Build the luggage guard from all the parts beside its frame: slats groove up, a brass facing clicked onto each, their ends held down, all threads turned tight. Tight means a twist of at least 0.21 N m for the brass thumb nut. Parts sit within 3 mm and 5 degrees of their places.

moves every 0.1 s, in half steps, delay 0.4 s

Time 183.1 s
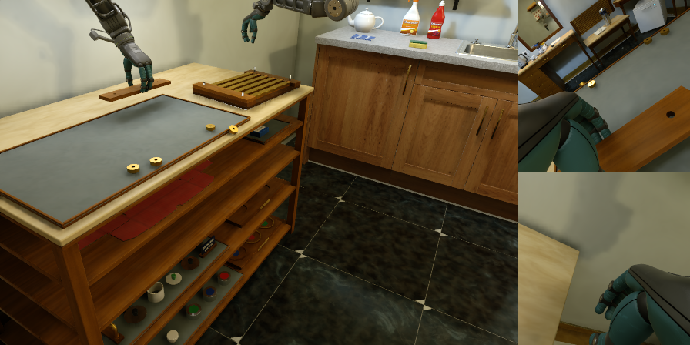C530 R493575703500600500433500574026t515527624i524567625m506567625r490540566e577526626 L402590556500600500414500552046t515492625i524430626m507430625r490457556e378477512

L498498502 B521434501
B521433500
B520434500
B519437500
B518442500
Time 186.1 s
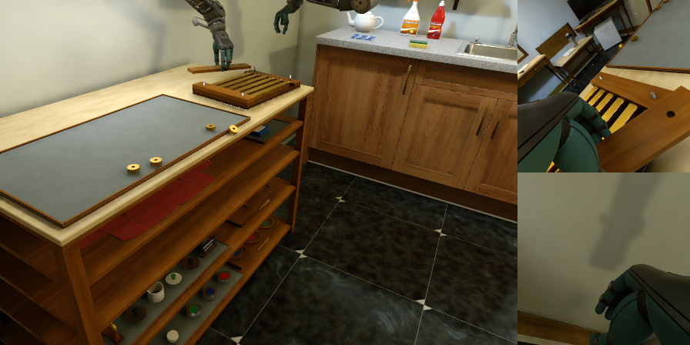C530 R533575772500600500433500574026t515527624i524567625m506567625r490540566e618526696 L465590635500600500450500587046t515492625i524430626m507430625r490457556e419491595

L559498527500538500500
L557498528500538502500
L559498525500538502500
L561500525500538500500t503476497
L559500527500536500500
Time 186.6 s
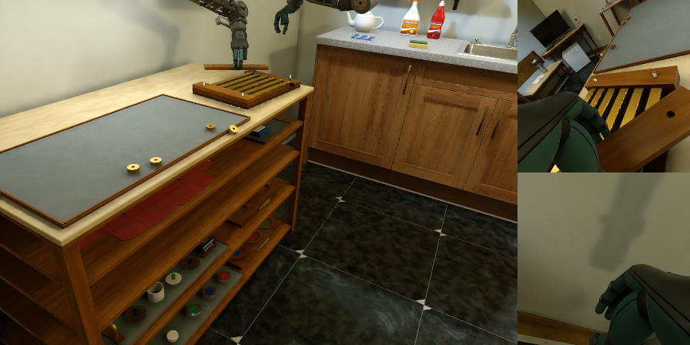C530 R533575772500600500433500574026t515527624i524567625m506567625r490540566e618526696 L480590642500600500482500598046t515492625i524430626m507430625r490457556e423504610

L559500527500536502500
L561500525500538502500e547526584
L561500525500538500500e549516594
L557498528500538500500e552506599
L559498527500538500500e559504594
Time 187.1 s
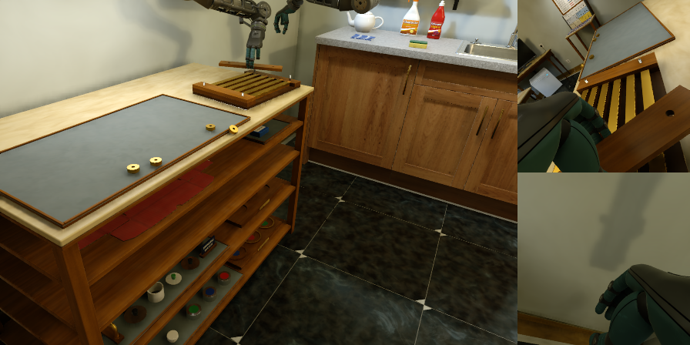C530 R533575772500600500433500574026t515527624i524567625m506567625r490540566e618526696 L496590649499600500516500599046t516492625i524430626m507431625r490457556e431515628

L557502526500536502500e563506577
L546512519500528502500t500476497m499511496
L532518513500520500500
L515514506500512500500
L507506503
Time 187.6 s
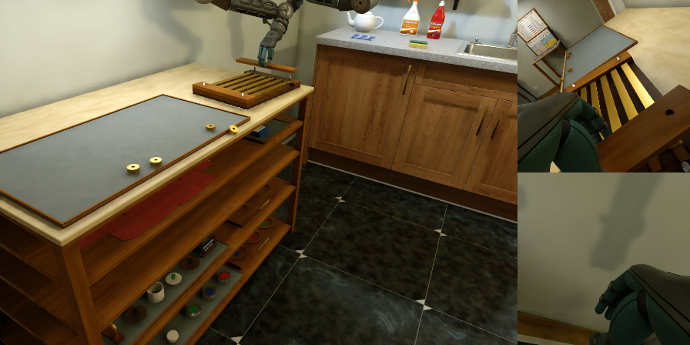C530 R533575772500600500433500574026t515527624i524567625m506567625r490540566e618526696 L511590655498600501549501587046t516492625i524430626m507431625r490457556e445519651

L500500500
hold
hold
hold
L498506500497500496500
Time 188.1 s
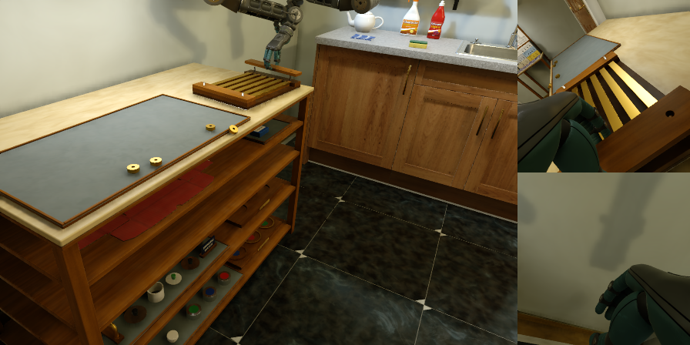C530 R533575772500600500433500574026t515527624i524567625m506567625r490540566e618526696 L517593658497600501560501580046t515492625i524430626m506431625r490457556e454520658

L498514500495502495500
L498516500
L500512500
L500508500
L500506500
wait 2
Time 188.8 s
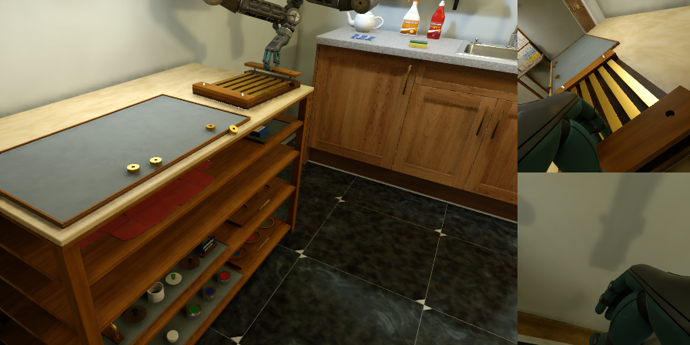C530 R533575772500600500433500574026t515527624i524567625m506567625r490540566e618526696 L516595658500600499560501580046t515492625i524430626m506431625r490457556e454520658

L500500500
hold
hold
L500504500
L500506498
L502508498
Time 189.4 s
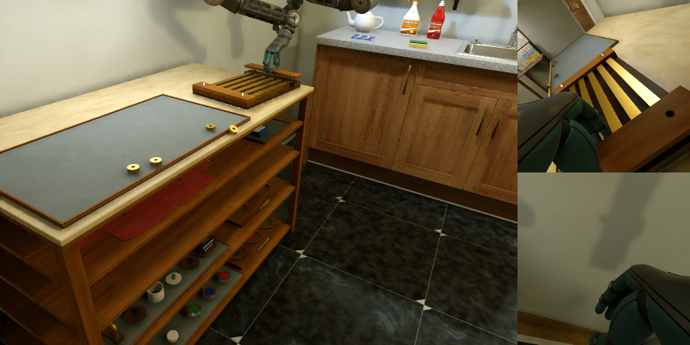C530 R533575772500600500433500574026t515527624i524567625m506567625r490540566e618526696 L517597658500600499560501580046t515492625i524430626m506431625r490457556e454521658

L504506497
L502504502
L501502506
L497502505t500476497m500511496
L494502503
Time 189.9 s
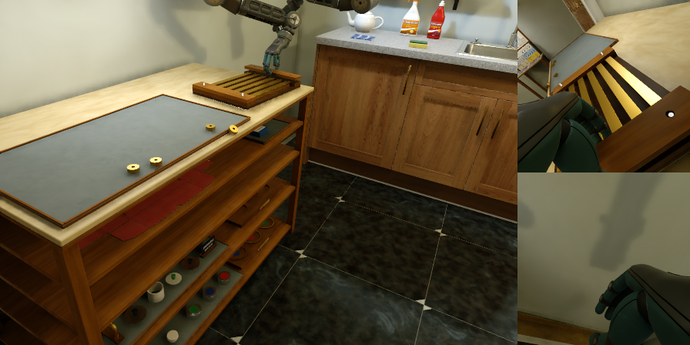C530 R533575772500600500433500574026t515527624i524567625m506567625r490540566e618526696 L517598658500600499560501580046t515492625i524430626m506431625r490457556e455521658

L496500499
L497502494
L499510496
L502516500
L502512502
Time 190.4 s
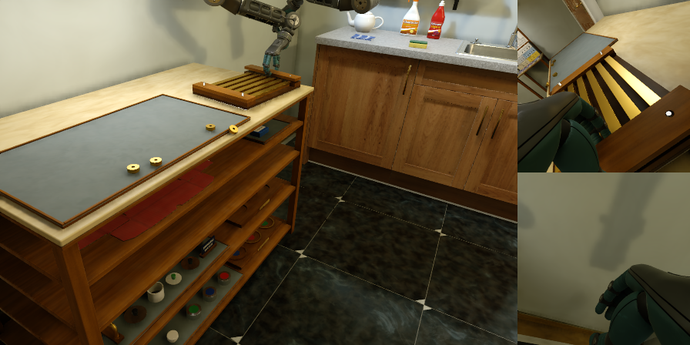C530 R533575772500600500433500574026t515527624i524567625m506567625r490540566e618526696 L516599658500600499560501580046t515492624i524430625m506431625r490457556e455521658

hold
hold
Lt500488500i499506499m500505499
Lt501500500i500500501m500501500
Lt500502500i500498500m500498500
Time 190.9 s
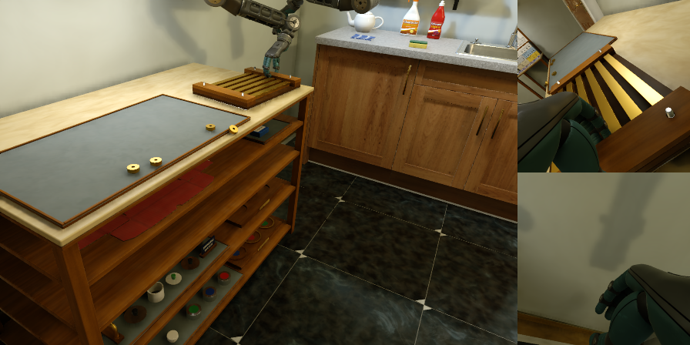C530 R533575772500600500433500574026t515527624i524567625m506567625r490540566e618526696 L516601658499600498560502580046t515492624i524431625m507431625r490457556e456522658

L500502500t500503500i500496500m500496500
Lt500508499i500483499m500483499r500501503
Li500480499m500481499r500501505
Lt499500500i500481499m499483499r500501506
Lt500493501i500493500m499494500r500501506
Li500502500m500501500r500501505
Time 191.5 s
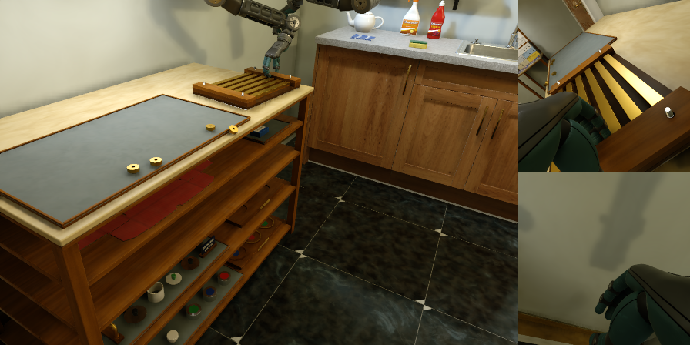C530 R533575772500600500433500574026t515527624i524567625m506567625r490540566e618526696 L517601658499600499560501580053t515496625i523428625m507428625r490457556e456521658

Lt500495500i500505501m500504501
Lm500505501
Li500502501m500504501r500500501
Lt500498500i500501500m500504500
hold
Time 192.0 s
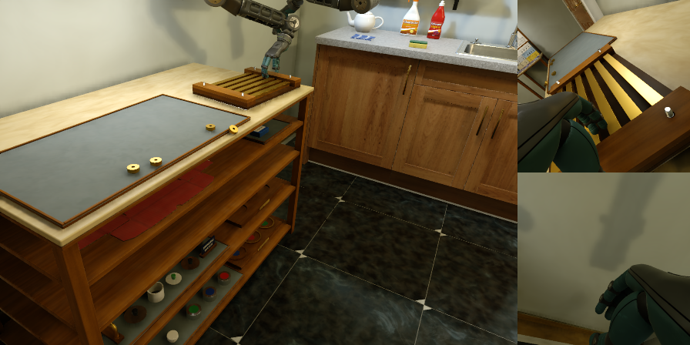C530 R533575772500600500433500574026t515527624i524567625m506567625r490540566e618526696 L517601658500600499560501580069t515495625i524411625m506410625r490459565e456522658

L500494500m500504500
L500482500
L500464500m501500500
L500446500m500498500
L500444500t500501500
L498456500t500501500
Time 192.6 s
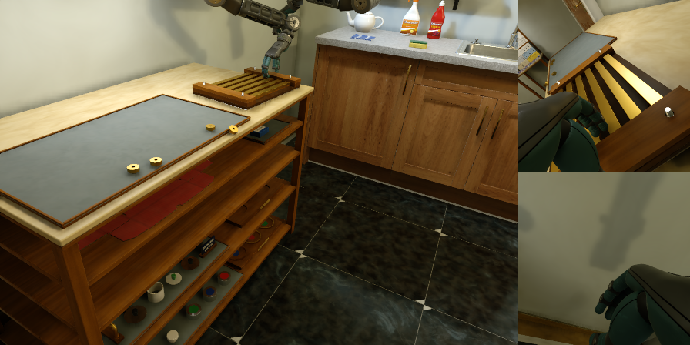C530 R533575772500600500433500574026t515527624i524567625m506567625r490540566e618526696 L517601658500600499560501580064t515493624i523413626m506415625r490459566e456521658

L500472500
hold
hold
hold
hold
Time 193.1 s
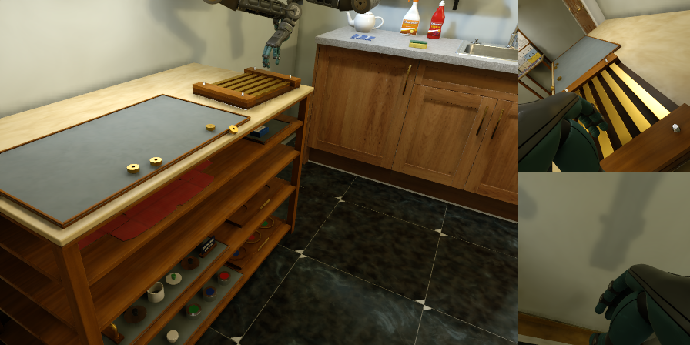C530 R533575772500600500433500574026t515527624i524567625m506567625r490540566e618526696 L517589658500600499560501580064t515493624i523413626m506414625r490459566e452519659

B500501500
B498507496
B495517488
B491529479
B487541471
L497500496 B482550464
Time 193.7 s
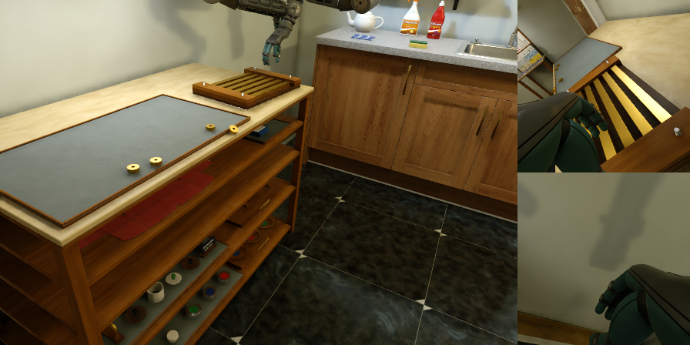C530 R533575772500600500433500574026t515527624i524567625m506567625r490540566e618526696 L517588658500600499560501580064t515493624i523413626m506414625r490459566e452519659

B478557459
B476561456
B474562455
B471559455
B471555458
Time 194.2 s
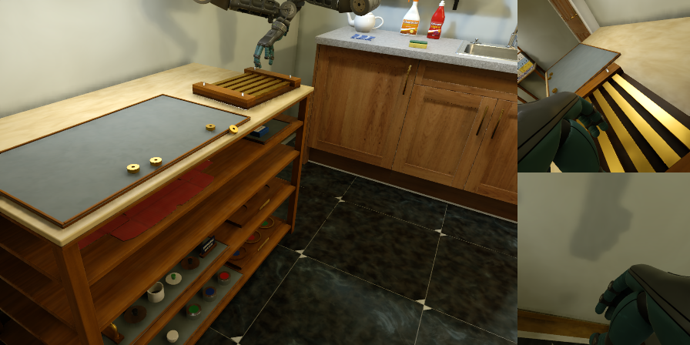C530 R534575755500600500440500580026t515527624i524567625m506567625r490540566e613526675 L507588643499600499567501574064t515493624i523413626m506414625r490459566e444519651

B473549462
B475541468
B480531475
B486520483
B493509491
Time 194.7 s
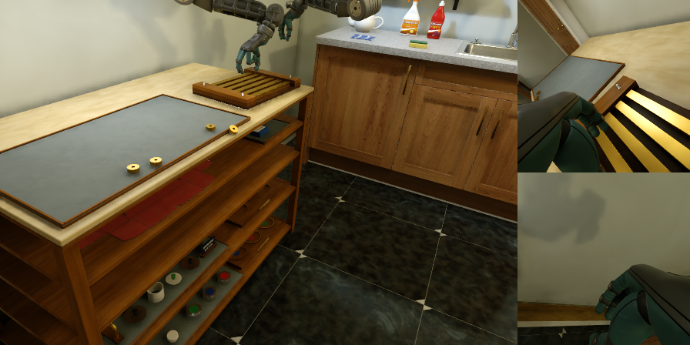C530 R535575723500600500453500588026t515527624i524567625m506567625r490540566e600526633 L491588617499600499578501562064t515493624i523413626m506414625r490459566e429519636

hold
hold
hold
hold
hold
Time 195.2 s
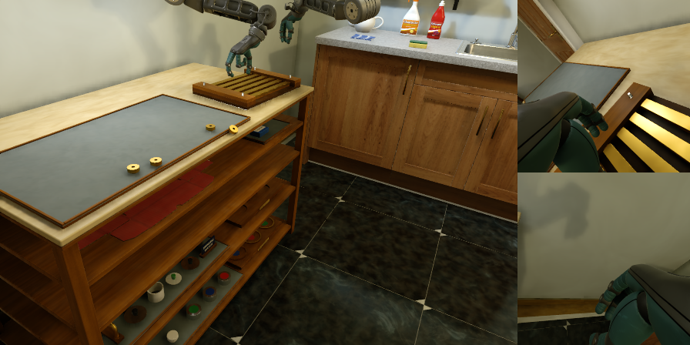C530 R535575709500600500459500591026t515527624i524567625m506567625r490540566e592526611 L484588606499600499582501557064t515493624i523413626m506414625r490459566e423519628

hold
L501502482502498502500t500491500i500508500m500510500
L504502459505494503500t500489500i500511500
L507504428509488507500t500495500m500505500
L508508406512484510500t500497500m500503500
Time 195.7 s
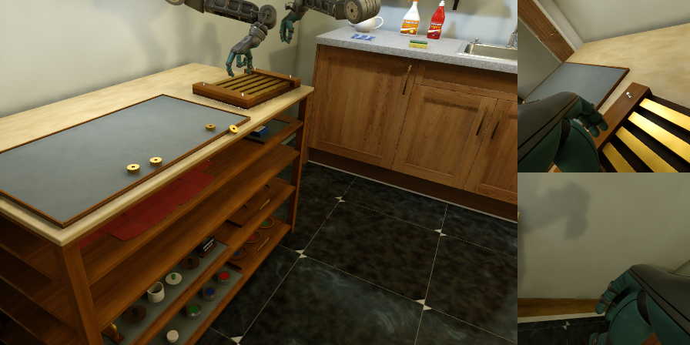C530 R535575709500600500459500591026t515527624i524567625m506567625r490540566e592526611 L484588607499600499582501557064t515493624i523413626m506414625r490459566e423519628

L509510391514482510500t500499500
L511508389514482510500t500492499i500504499m500505499r500500499
L509508391514482510500t500497500i500502500m500502500r500501500
L509508391512482510500t499500500i500499500m500499500
L509508389512482510500t500502500i500498500r500500501
